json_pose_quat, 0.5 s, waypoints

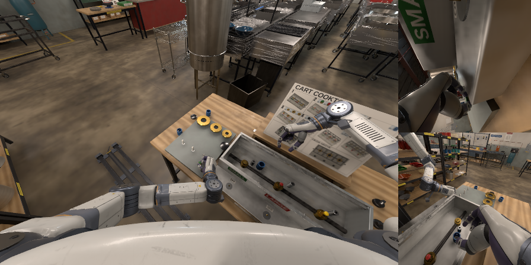R 441 -389 1012, -44 23 -87, 46 89 0, 17, tips 15 24 124, 15 70 125, 6 43 74, -10 40 66, -21 39 59. L 443 -11 842, 52 61 -59, -77 64 -1, 4, tips 15 -33 124, 16 -59 125, 7 -45 63, -10 -42 57, -22 -42 51. Base. Head 0 52. Camera 125 0 1524, 62 0 -79, 0 -100 0
{"right": {"position": [0.441, -0.389, 1.012], "rotation": [0.250, -0.230, -0.939, -0.061], "gripper": 0.017, "thumb": [0.015, 0.024, 0.124], "index": [0.015, 0.070, 0.125], "middle": [0.006, 0.043, 0.074], "ring": [-0.010, 0.040, 0.066], "little": [-0.021, 0.039, 0.059]}, "left": {"position": [0.443, -0.011, 0.842], "rotation": [0.411, -0.378, 0.808, 0.188], "gripper": 0.004, "thumb": [0.015, -0.033, 0.124], "index": [0.016, -0.059, 0.125], "middle": [0.007, -0.045, 0.063], "ring": [-0.010, -0.042, 0.057], "little": [-0.022, -0.042, 0.051]}, "base": [0.000, 0.000, 0.000], "head": [-0.001, 0.907]}

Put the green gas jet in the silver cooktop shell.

{"right": {"rotation": [0.246, -0.226, -0.941, -0.058], "gripper": 0.018, "index": [0.015, 0.068, 0.125], "middle": [0.006, 0.044, 0.074], "ring": [-0.010, 0.040, 0.065], "little": [-0.021, 0.039, 0.058]}, "left": {"position": [0.443, -0.011, 0.836], "rotation": [0.418, -0.374, 0.806, 0.190], "gripper": 0.000, "thumb": [0.015, -0.040, 0.122], "index": [0.016, -0.053, 0.123], "middle": [0.006, -0.045, 0.064], "ring": [-0.011, -0.042, 0.057]}}
